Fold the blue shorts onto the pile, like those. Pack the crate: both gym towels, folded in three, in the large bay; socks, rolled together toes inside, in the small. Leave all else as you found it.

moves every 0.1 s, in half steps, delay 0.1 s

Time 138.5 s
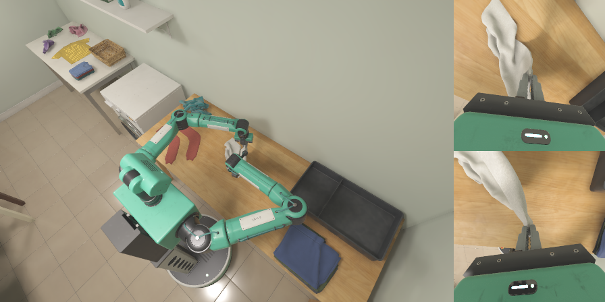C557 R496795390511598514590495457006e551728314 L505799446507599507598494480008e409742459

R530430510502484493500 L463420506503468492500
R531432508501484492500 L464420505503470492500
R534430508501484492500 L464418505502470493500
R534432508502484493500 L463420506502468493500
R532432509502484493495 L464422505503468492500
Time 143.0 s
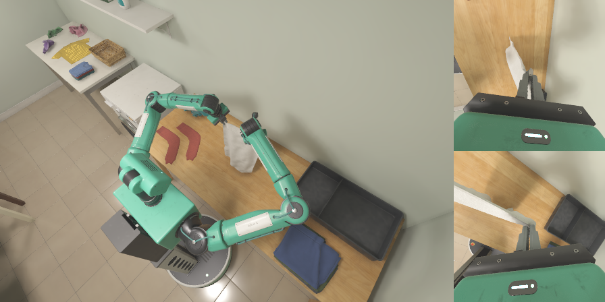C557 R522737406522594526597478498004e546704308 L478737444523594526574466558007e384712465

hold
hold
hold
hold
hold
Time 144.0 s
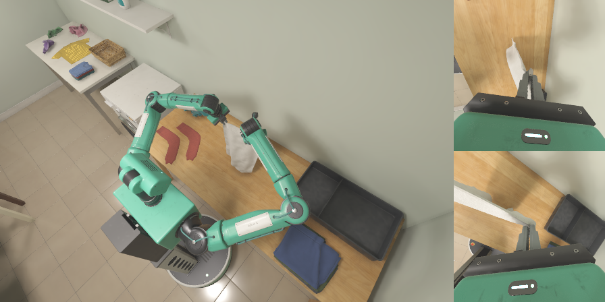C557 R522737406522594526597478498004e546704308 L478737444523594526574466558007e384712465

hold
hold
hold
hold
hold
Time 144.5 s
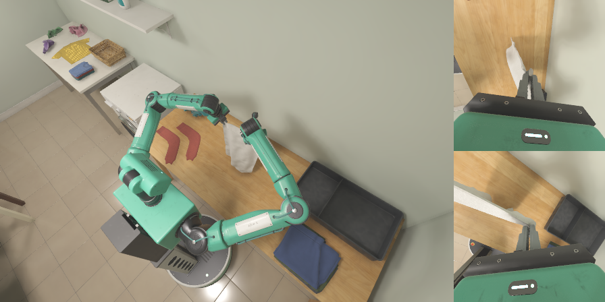C557 R522737406522594526597478498004e546704308 L478737444523594526574466558007e384712465

hold
hold
hold
R516482515502502499500 L514480519502498499500
R533462535505506496500 L531462539505498496500
R541456544506508495500 L538454546507500496500e521478487
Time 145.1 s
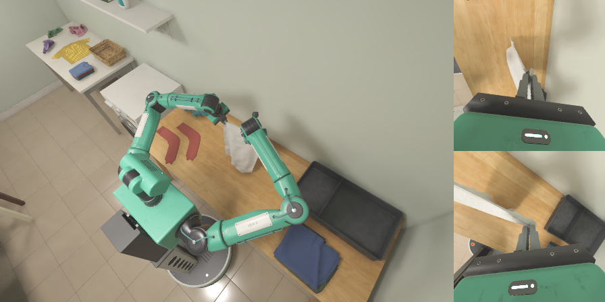C557 R523735408522594527597478498004e546704308 L480735446523594526574465558007e385712465

R540456545508506493500 L538454549507500496500e522478486
R540454542509506495500 L538452546508500493500e522480486
R540456542509506495500 L538456546508500493500
R545470548509508495500 L542468551508500493500
R549484553507510496500 L547484557508500493500
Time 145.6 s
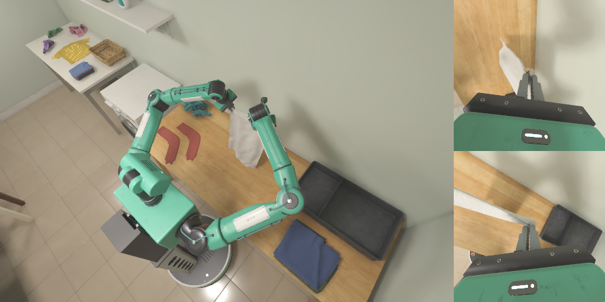C557 R533724419526591531597475492004e542700316 L490724457527591530572460556007e391706461

R552494556507510496500e485500540 L548492561507500496500
R552494556509510495500 L547494560509500495500
R552492553509510495500 L549492558508500493500
R547494547510510496500 L543492552508500493500e538500483
R531496529 L525494534
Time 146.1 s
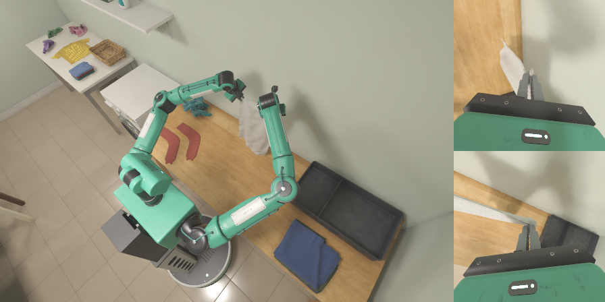C557 R548720436531588536595474482004e538699327 L504720474531588535570453554007e400706458

L506496513
hold
L494498500
R500500497
hold
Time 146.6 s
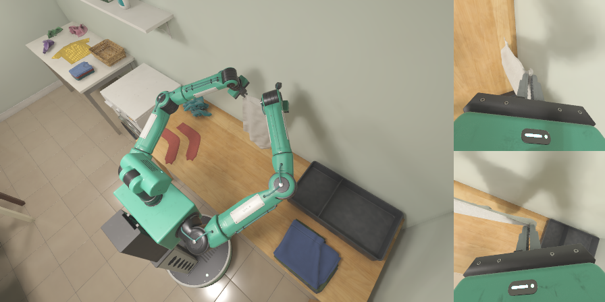C557 R551719440532587538594474480004e537700330 L508719478533587537569451553007e403705456

hold
hold
hold
hold
hold
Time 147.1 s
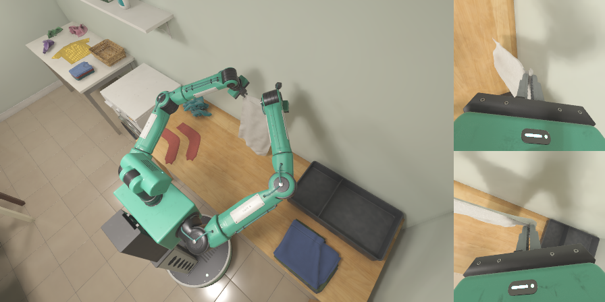C557 R552720440532587538594474480004e537700330 L508719478533587537569451553007e403705456

hold
hold
hold
hold
hold
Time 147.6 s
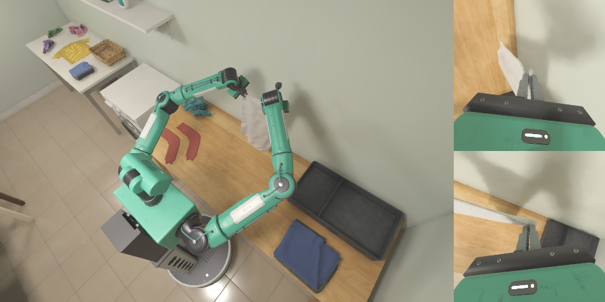C557 R552720440532587538594474480004e537700330 L508719478533587537569451553007e403705456

hold
hold
hold
hold
hold
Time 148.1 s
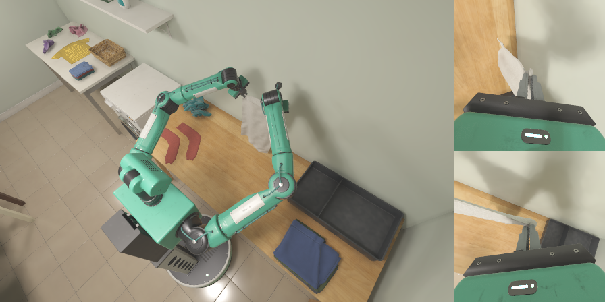C557 R551720440532587538594474480004e537700330 L508719478533587537569451553007e403705456

hold
hold
hold
hold
hold
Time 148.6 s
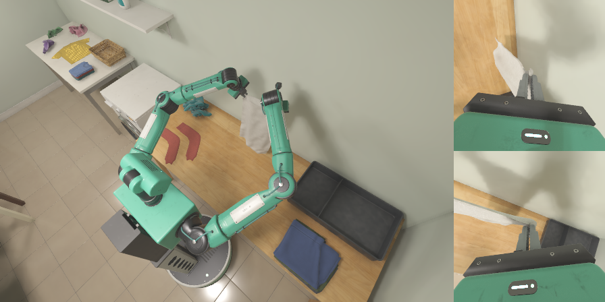C557 R551720440532587538594474480004e537700330 L508719478533587537569451553007e403705456

hold
hold
hold
hold
hold
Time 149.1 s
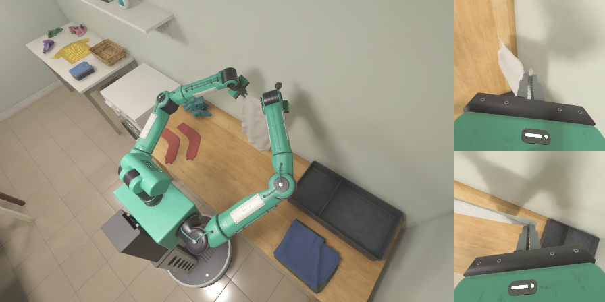C557 R551720440532587538594474480004e537700330 L508719478533587537569451553007e403705456

hold
hold
hold
hold
hold
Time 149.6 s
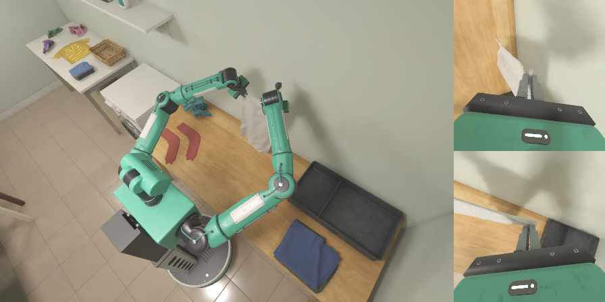C557 R551720440532587538594474480004e537700330 L508719478533587537569451553007e403705456

hold
hold
hold
hold
hold
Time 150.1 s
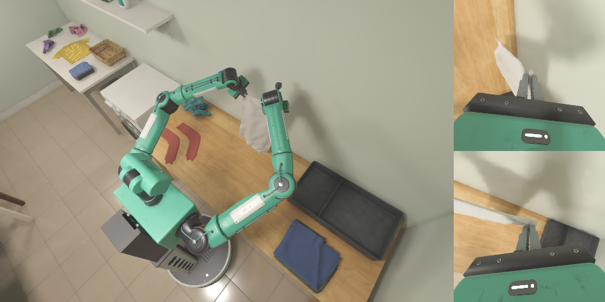C557 R551720440532587538594474480004e537700330 L508719478533587537569451553007e403705456

hold
hold
hold
hold
hold
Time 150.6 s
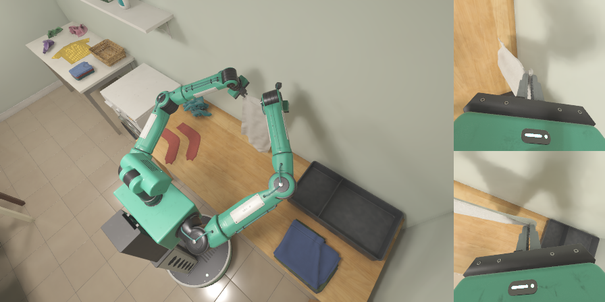C557 R551720440532587538594474480004e537700330 L508719478533587537569451553007e403705456

hold
hold
hold
hold
hold
